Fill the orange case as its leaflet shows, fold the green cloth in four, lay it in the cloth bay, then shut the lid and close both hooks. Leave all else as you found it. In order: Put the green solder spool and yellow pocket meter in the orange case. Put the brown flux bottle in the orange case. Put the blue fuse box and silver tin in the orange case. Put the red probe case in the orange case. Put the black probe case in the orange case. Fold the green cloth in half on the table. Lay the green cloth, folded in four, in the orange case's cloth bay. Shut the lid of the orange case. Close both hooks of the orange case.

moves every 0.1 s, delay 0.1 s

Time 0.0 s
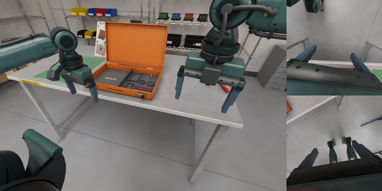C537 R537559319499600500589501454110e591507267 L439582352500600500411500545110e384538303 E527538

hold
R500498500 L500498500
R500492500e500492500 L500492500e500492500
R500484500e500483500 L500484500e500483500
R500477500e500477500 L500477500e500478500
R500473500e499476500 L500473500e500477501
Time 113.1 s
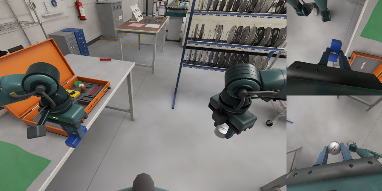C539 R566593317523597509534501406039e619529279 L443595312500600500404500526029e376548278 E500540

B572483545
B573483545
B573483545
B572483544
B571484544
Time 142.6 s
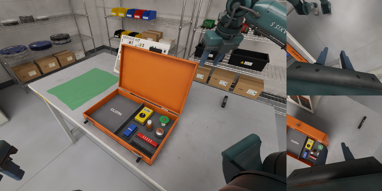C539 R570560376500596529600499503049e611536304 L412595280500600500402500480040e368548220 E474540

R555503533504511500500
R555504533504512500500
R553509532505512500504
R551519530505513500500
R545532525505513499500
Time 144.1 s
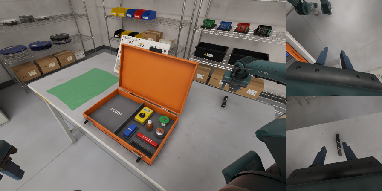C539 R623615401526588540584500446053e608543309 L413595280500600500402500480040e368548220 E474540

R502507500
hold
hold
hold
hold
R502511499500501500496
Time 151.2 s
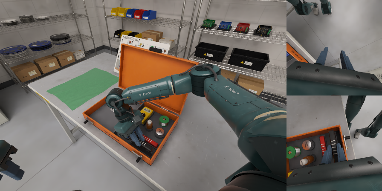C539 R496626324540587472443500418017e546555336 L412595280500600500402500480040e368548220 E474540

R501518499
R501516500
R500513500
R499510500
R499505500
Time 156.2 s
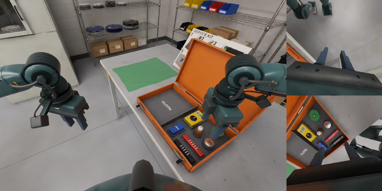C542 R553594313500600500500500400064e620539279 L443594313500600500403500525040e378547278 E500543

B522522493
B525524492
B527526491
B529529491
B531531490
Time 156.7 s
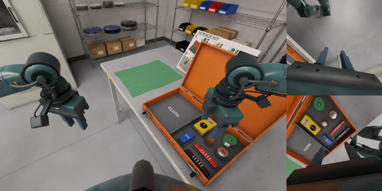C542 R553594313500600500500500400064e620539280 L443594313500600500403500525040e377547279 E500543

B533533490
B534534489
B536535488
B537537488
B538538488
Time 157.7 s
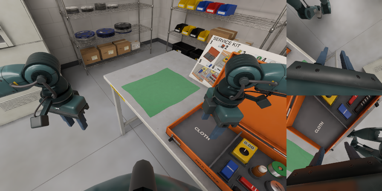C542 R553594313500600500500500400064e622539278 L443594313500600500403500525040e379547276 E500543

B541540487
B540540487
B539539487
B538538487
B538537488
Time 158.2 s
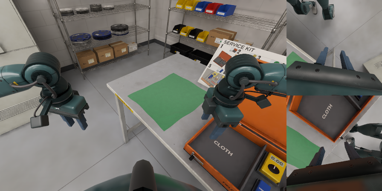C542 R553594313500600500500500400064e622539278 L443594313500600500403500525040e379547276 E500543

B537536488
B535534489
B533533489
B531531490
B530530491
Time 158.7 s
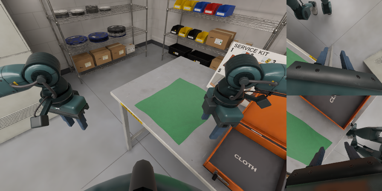C542 R553594313500600500500500400064e621539278 L443594313500600500403500525040e379547277 E500543

B528527491
B525525492
B522523493
B520521494
B518518494
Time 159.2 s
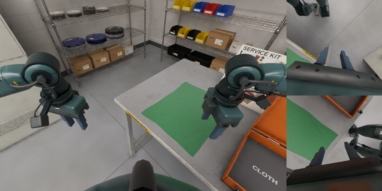C542 R553594313500600500500500400064e621539279 L443594313500600500403500525040e378547278 E500543

B515515495
B512512496
B509509497
B507506498
B504503499
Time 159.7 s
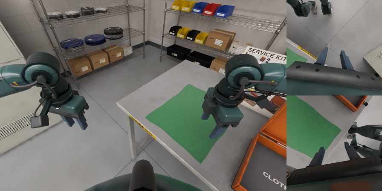C542 R553594313500600500500500400064e620539279 L443594313500600500403500525040e377547278 E500543

B502502497
B503504490
B507508480
B512512468
B517516457
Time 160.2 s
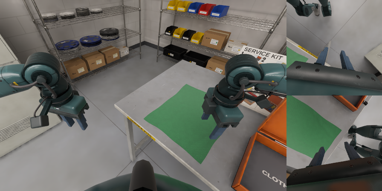C542 R553594313500600500500500400064e620539281 L443594314500600500403500525040e377547277 E500543

B521520447
B524523439
B526525432
B528527426
B530529422
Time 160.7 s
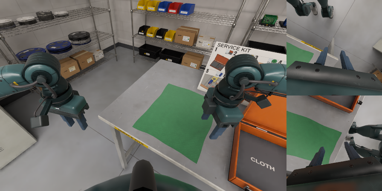C542 R553594313500600500500500400064e620539282 L443594313500600500403500525040e377547274 E500543

B531529420
B531529420
B531528422
B530527425
B527525430
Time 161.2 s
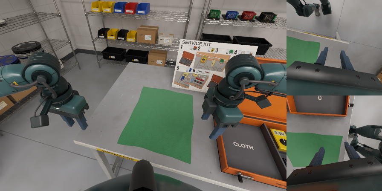C542 R553594313500600500500500400064e620539282 L443594313500600500403500525040e377547274 E500543

B524523437
B521521444
B517518453
B513513464
B509509475
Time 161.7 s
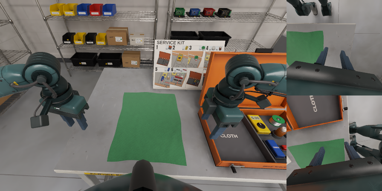C542 R553594313500600500500500400064e620539280 L443594313500600500403500525040e377547276 E500543

B505505487
hold
hold
hold
hold
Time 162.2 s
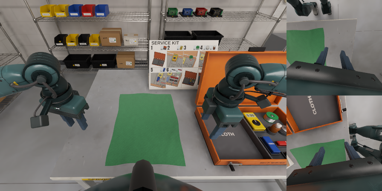C542 R553594313500600500500500400064e620539280 L443594313500600500403500525040e377547279 E500543

hold
R497506508 L504506508500490500503
R493513517 L510513517500480500508
R490521528 L515519527500472500500
R487526535 L517522532500466499504
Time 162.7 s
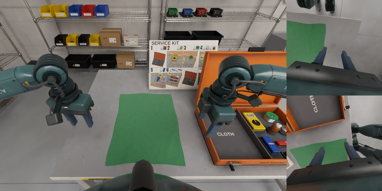C542 R551599320500600500500500400064e616541285 L447599320499600500400499500048e381550284 E500543

R485530539 L517523532500462499500
R484532542 L517523531500459499504
R484533545 L517523532500457500500
R483533544 L518524534500457500504
R485530539501501500500 L519525535500457499500
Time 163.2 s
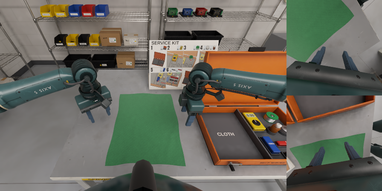C542 R543614340500600499500499400064e605547296 L455610335499600500422499438060e391556293 E500543

R487525533 L519525535500457499503
R491518526 L518524533500458500500
R494513518 L517522531501461500500
R497506510 L513517525501470500500
L509512518501479499500
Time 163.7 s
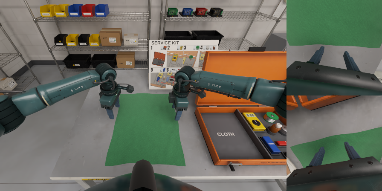C542 R538625354500600500499500400064e591554303 L464623352499600499485499401063e408563301 E500543

L505506510501488499500
L502502503501496500503
R500500500
hold
hold
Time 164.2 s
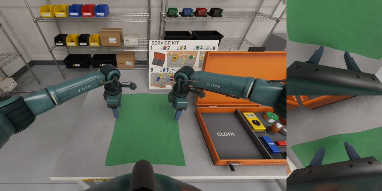C542 R538625354500600500499500400064e590554304 L466625356500600500499500400066e413565303 E500543

R501509500500500500496 L499509500500500500496
R503518500 L499517500
R504523500500500500496 L499523499499500500496
R504522500 L499522499
R503520500500500501496 L499519499500500499496
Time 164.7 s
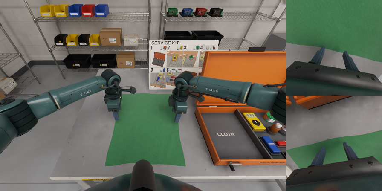C542 R539632354500600500499500400057e590557303 L466632356500600499499499400058e414567303 E500543

R502516500e498504500 L500515499
R501513500 L500514500
R500511500 L500511500
R500508500 L500507500
hold
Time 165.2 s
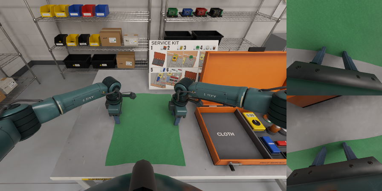C542 R540639355499600500499500400053e589559304 L466639356501600500499500400054e415571302 E500543

hold
R500505500500500500490 L500502500500500500490
R500503501500500500490 L500502499500500500490
R500503501500500500490 L500502499500500500490
R500503502 L499502500500500500490
L499502500500500500490
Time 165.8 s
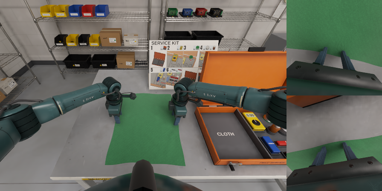C542 R540638355500600500499500400053e589559304 L466639355501600500499500400044e415571302 E500543

R500503502500500500490 L499502499500500500490
R500503502500500500490 L500502499500500500490
R500502502500500500490 L500502499500500500490
R500502501500500500490
R500502501500500500490 L499502499500500500492
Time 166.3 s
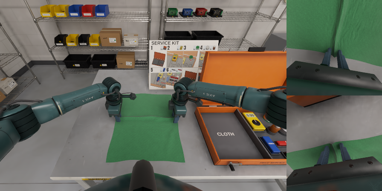C542 R540638356500600500499500400034e588559304 L466639355501600499499499400016e415571301 E500543

R501502502500500500490 L499501498
R501502502500500500490 L500501498500500501495
R500501501500500500492 L500500499
R500500501500500499493 L500499499500500500500
R500499501 L500498499
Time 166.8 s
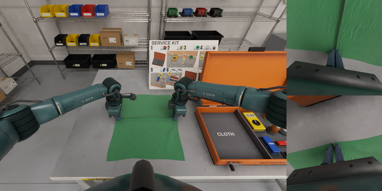C542 R540638356500600500499500400004e587559304 L466639354500600499499499400002e414571301 E500543

R500498501500499500495 L500498500
R500497500 L500497500
hold
R500499500
hold
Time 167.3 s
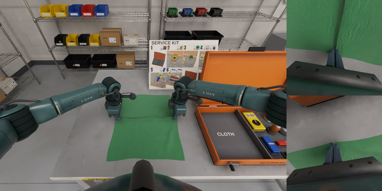C542 R540638356500600500500500400002e588559304 L466638353500600500499500400002e413571301 E500543

hold
R500491500 L500491500
R500481501 L500481501
R500475502 L499474502
R500472502 L500472504
R500465505 L500465506
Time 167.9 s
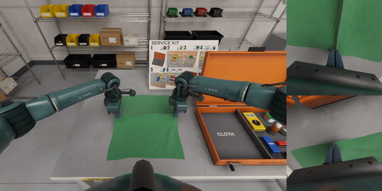C542 R540631357500600500500500400002e589556304 L465632354500600500499500400002e412568302 E500543

R500457507 L501457509
R500453508 L500453510
R500452508 L500452510
R499451509 L501451510
R499452508 L501451511500499500500
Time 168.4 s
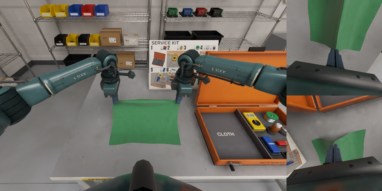C542 R540609360500600500500500400002e590546305 L465609359500600500499500400002e412558305 E500543

R499454508 L500454510
R500458507 L500458509
R500466506499499500500 L500466507
R499476504 L500476505
R499488502 L500489503
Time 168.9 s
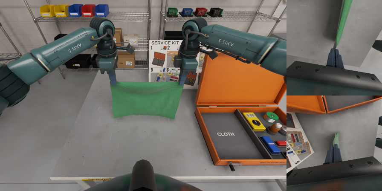C542 R539585364499600500500500400002e587535307 L466586364500600500500500400002e416546309 E500543

R500496501 L500496501
hold
hold
hold
hold
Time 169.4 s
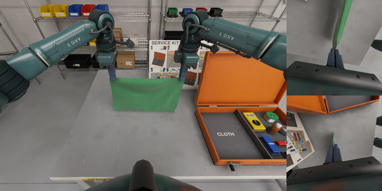C542 R539582365500600499501499400002e586534307 L466583364500600500500500400002e417544309 E500543

hold
hold
R500509494502500500500 L500510494502500500500
R500519486504500500500 L500519487504500500500
R501528479506500500500 L500527479505500500500
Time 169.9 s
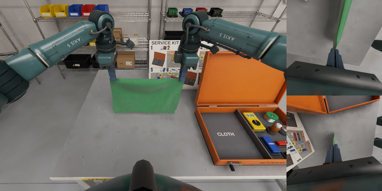C542 R539584364500600501501501400002e587535307 L466584363500600501500501400002e416545309 E500543

R501531475506500500500 L500531475506500500500
R500535470506500500500 L500535471507500500500
R500535468507500500500 L500535468507500500500
R500534466506500500500 L500534466506500500500
R500533465505500501500e517512486 L501534465504500500500
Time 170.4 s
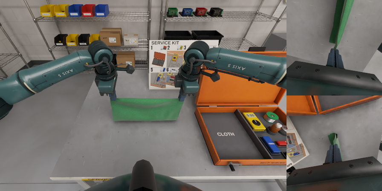C542 R539600350500599512501512401002e600542300 L466601350500599513500513401002e404555302 E500543

R500534464504500500500e515511487 L501534465504500500500
R501533464504500500500 L500533465504500500500
R501533464503500500500 L500532464503500500500
R500532465503500500500 L500532464503500500500
R500529467503500500500 L500530467503500500500
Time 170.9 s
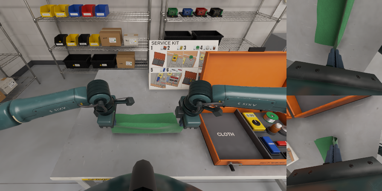C542 R540618331500598521501521402002e608550293 L466619331500598520500520402002e396565293 E500543

R500526470503500500500 L500527471503500500500
R500523475 L500523475
R500520479 L500519479
R501516482 L500516482
R501513485 L500513485
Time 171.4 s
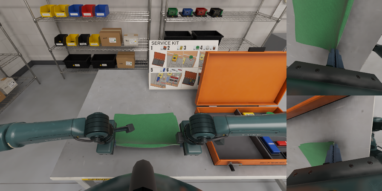C542 R539632316500597524500524403002e610558288 L466632316500597524500524403002e393572287 E500543

R500508491 L500508491
hold
hold
hold
hold
R500500500501500500518
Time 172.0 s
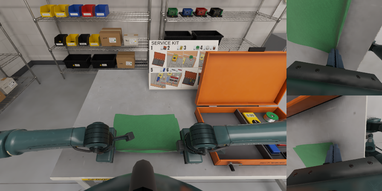C542 R540636312500597524501524403002e610560287 L466636311500597524500524403002e393574285 E500543

hold
hold
hold
hold
hold
R500494500498500500500
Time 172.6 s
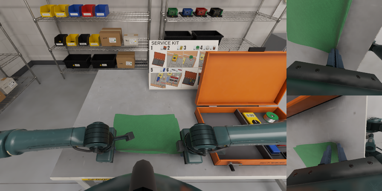C542 R540636312500597525501525403020e610560287 L466636311500597524500524403002e393574285 E500543

R500484500496500500500
R498476503494500500500
R496474505493500500500e497482509
R488479513493500500505 L500500500500500500518
R477489524494500500500
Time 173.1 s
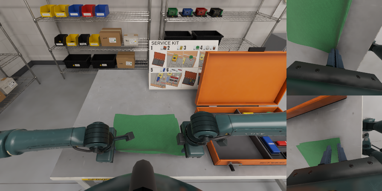C542 R539627313500598517500517402020e610555289 L466636312500597524500524403002e393574285 E500543

R468497534495500500506 L500495500499500500500
R462500540496500500500 L500484500496500500500
R459501543496500500506 L502476500494502500500
R459501543495500500500 L506474500493505500500
R459501543495500500505 L515480500493516501508
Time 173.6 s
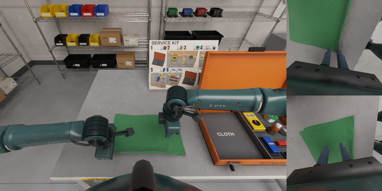C542 R522624330500600508500508400036e591554303 L466630312500598520499520402020e393572287 E500543

R459501543496500500500 L525489500495530503500
R461502541497500500504 L532496499497540504513
R466502536497500500500 L535499498497544503500
R473501529498500500500 L536500498497544503507
R480501522499500500500 L536501498497544503500
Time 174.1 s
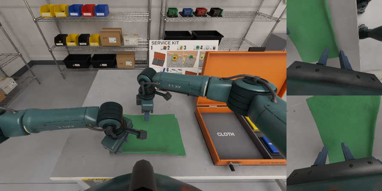C542 R501625352500600498500498400045e562556311 L480624311503600509447510416033e403568297 E500543

R489501514 L536501498497545503506
R496501506500500500500 L536500498497545503500
R500500502500500500503 L532500498498540503504
R500500500 L526500499498533502500
L517500499498523501500
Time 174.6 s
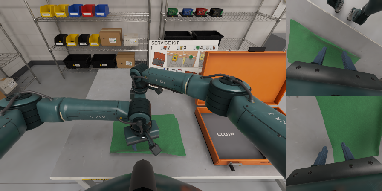C542 R495625358500600496500496400048e550556312 L498625310501600501402502479050e422565307 E500543

L508500500
L501500500500502500500
hold
hold
hold
